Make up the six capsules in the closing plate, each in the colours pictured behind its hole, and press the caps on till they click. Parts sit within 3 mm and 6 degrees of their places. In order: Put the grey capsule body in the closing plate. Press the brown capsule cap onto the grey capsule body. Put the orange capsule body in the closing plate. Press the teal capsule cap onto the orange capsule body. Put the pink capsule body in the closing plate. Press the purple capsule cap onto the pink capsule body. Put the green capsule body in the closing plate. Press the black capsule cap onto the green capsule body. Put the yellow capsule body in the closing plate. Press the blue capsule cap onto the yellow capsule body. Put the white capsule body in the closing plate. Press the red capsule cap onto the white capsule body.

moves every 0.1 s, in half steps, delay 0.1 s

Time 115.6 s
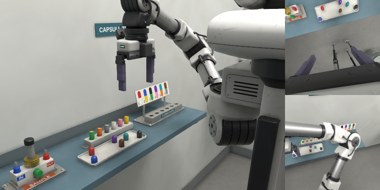C516 R495545429501600501564499577110e551526490

hold
B500499500
B501495500
B502489500
B503483500
B503478500
B504474500
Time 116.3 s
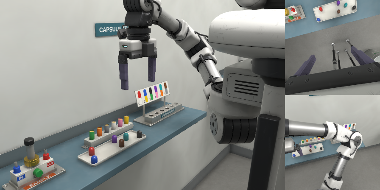C516 R498546433501600501564499577110e553526494

B505470500
B506466500
B506463500
B506460500
B506459500
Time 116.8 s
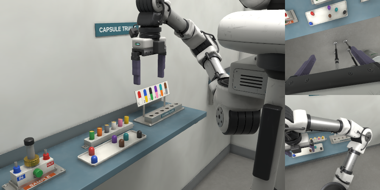C516 R506546448501600501564499577110e562526509

B506458500
B507458500
B507458500
B506460499
B506462499
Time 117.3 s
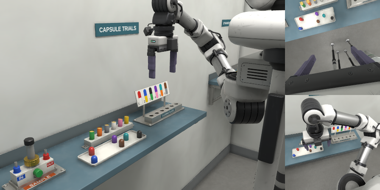C516 R518545468501600501564499577110e574526529

B506464500
B505467500
B504471500
B504475500
B503480500
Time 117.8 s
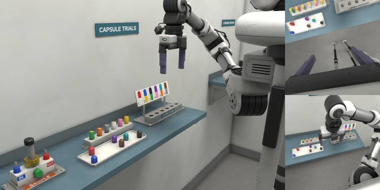C516 R529546484501600500564499577110e584526545

B503486500
B502491500
hold
hold
hold
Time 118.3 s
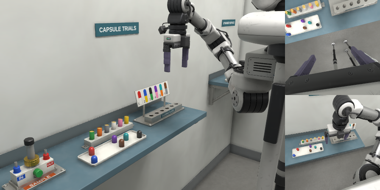C516 R532546490501600500564499577110e587526551

hold
hold
R488510500500500500460
R470522500500500500460
R446542505500500500460
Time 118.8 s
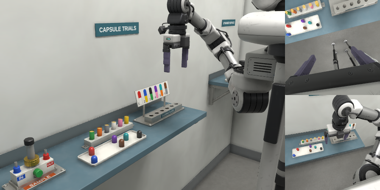C516 R531546490501600500564499577110e587526551

R428556507
R418566505
R414568505500500502460
R412568505500500502460
R412570505500498502460e444522491
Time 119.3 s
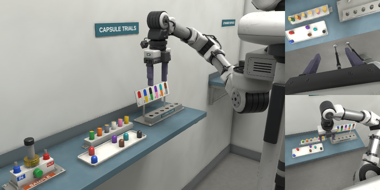C516 R512561491501600500564499577070e574531551

R412570505
R412568505
R412570505500500500500
R410570507
R412570507
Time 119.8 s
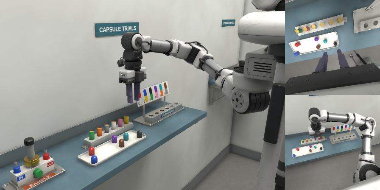C516 R489580492501600500563499577030e558539548

R414568505
R422562505
R434552505
R454536503
R472522502
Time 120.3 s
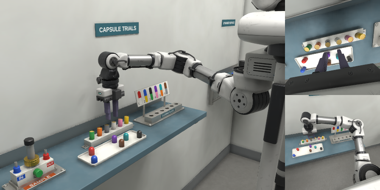C516 R467597494501600500563499578030e543548542

R486510502
hold
hold
hold
R498508502
R498518504
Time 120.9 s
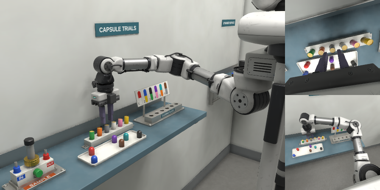C516 R464600494500600500563499577030e541550540

R498530502
R498536500
R498530500
R500518500500498500500
R500508500
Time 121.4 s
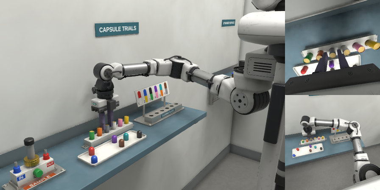C516 R463607495500600500563499577030e541553541

hold
hold
R500500500500500500487
hold
hold
hold
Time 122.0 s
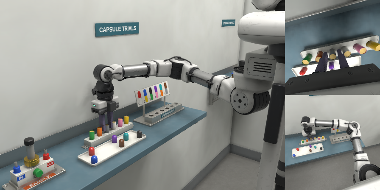C516 R463608495500600500563499578027e541554541

hold
hold
R500502500500500500497
R500502500500500500497
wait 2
R500486500
R502468502
R508440508
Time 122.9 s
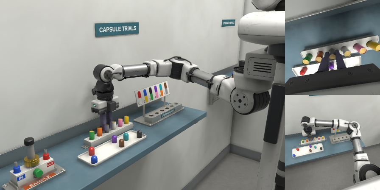C516 R463607495500600500563500578019e541553541

R516424518
R536428534
R555442553
R567462567
R575480571
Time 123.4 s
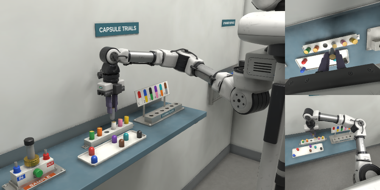C516 R470590502500600500563500578019e549545545

R577492573
R577500573
R575504573
R575508573
R577510573
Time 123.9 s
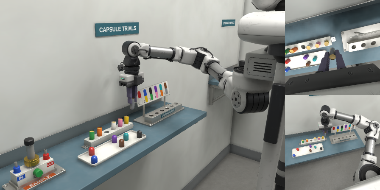C516 R491588522500600500563500578019e573546556

R577512573500500500500e598496513
R575514573e600486505
R577514573e594496501
R575514573e588510499
R575514573
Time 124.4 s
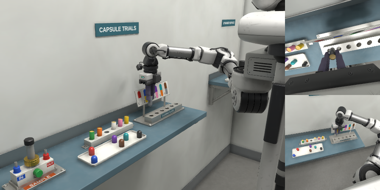C516 R511592542500600500563500578019e600546559

R577514573
R577512573
R575512573
R573510571
R567508563
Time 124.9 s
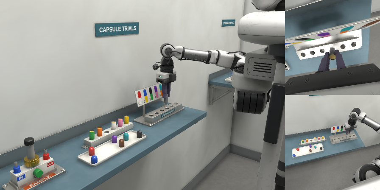C516 R532595562500600500562500578019e621552557

R557504553
R538502538502502500500
R522502522
R510500510
hold
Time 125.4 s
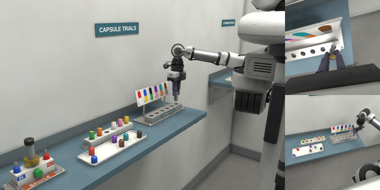C516 R545596575500600500563500578019e632554554

hold
hold
hold
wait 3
R498510500498500498500
R498522500496498496500
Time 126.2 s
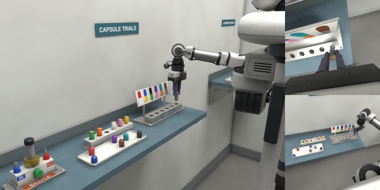C516 R545596575500600500563499578019e632554554

R498534500
R498538500
R498530500
R498522500498500500508
hold
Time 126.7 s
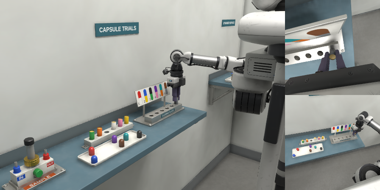C516 R545604575502600499562499578019e631558555

R498504500500500500500
hold
hold
hold
hold
hold
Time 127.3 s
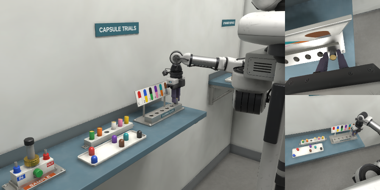C516 R544605575502600499562500578027e631558555

R502486500
R500468498500500500504
R498448492
R494438484
R482450462e492458496
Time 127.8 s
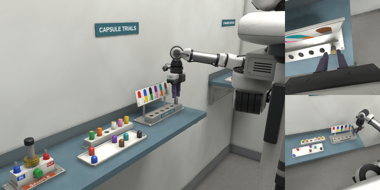C516 R544597574502600499562500578027e630555555

R469470438e486446494
R459488420500500500500e478456498
R451502413e466478506
R445510413e458486511
R445514413500500502500e450492513
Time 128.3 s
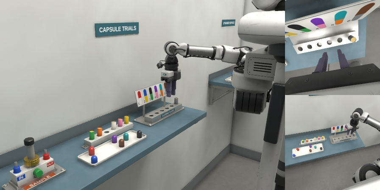C516 R534592555502600499563499578031e625545555

R445516413e442494513
R445516415e434496513
R443516415e424508515
R441516415e418510513
R441518415e416498505
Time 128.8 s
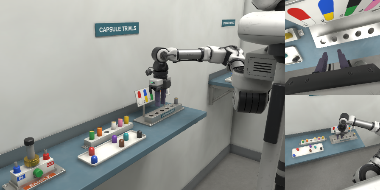C516 R519597531502600499563499578031e608543558

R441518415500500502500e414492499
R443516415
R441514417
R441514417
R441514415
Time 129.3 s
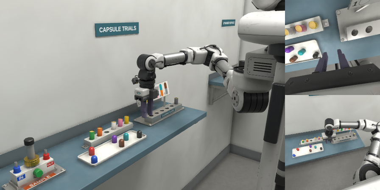C516 R504601508501600500563500578031e583542557

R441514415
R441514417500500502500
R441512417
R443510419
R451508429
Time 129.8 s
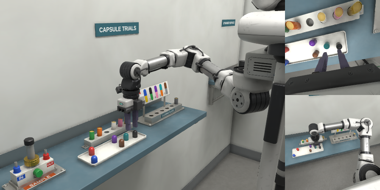C516 R488605485501600500563500578031e557542548

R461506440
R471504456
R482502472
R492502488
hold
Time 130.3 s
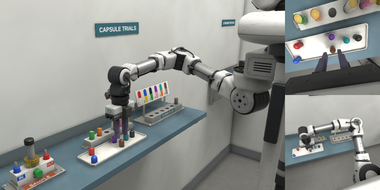C516 R480606473500600500563500578031e542542539

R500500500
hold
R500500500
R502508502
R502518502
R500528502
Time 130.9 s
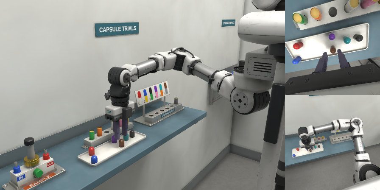C516 R480607473500600500563500578031e542543539

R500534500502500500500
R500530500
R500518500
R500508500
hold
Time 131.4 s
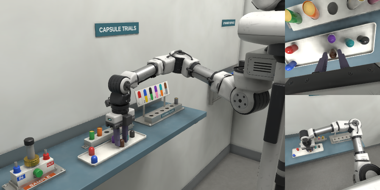C516 R480614473500600501563500578031e541546539

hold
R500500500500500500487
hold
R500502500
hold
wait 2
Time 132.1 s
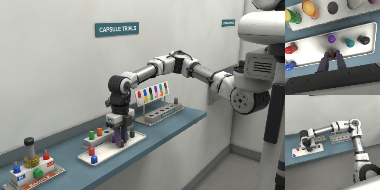C516 R480614473500600501563500578021e541546539

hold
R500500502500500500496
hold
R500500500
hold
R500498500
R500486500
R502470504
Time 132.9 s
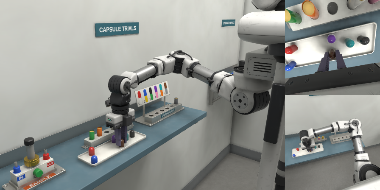C516 R480614473500600501563500578020e541546539

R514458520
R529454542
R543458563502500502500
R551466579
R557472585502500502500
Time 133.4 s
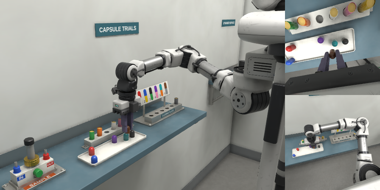C516 R487603484499600501563500578020e551541544

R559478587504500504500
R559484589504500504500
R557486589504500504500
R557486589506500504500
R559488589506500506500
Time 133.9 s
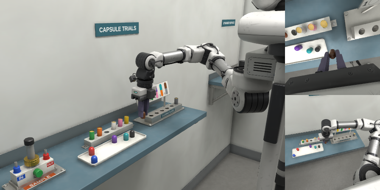C516 R502598508495600504563500578020e578540556

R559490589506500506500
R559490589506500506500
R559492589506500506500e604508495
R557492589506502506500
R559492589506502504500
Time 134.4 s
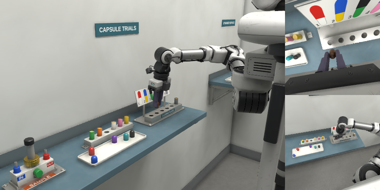C516 R518595532489599509562500578020e608542558

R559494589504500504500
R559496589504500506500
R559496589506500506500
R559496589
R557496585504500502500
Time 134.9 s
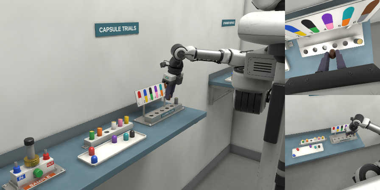C516 R534594557483598513562500578020e632549553

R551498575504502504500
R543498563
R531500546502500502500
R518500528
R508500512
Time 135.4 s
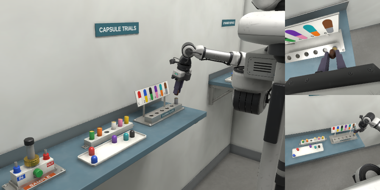C516 R545593574481597515563500578020e643554548

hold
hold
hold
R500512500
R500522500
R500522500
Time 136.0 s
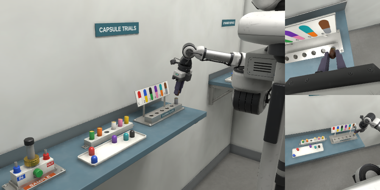C516 R546595575481597515563500578020e644554548

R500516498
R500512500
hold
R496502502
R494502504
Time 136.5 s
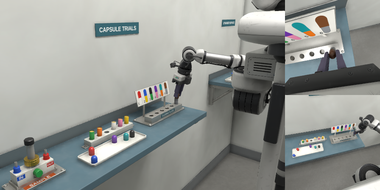C516 R546598575481597515563500578021e645556548

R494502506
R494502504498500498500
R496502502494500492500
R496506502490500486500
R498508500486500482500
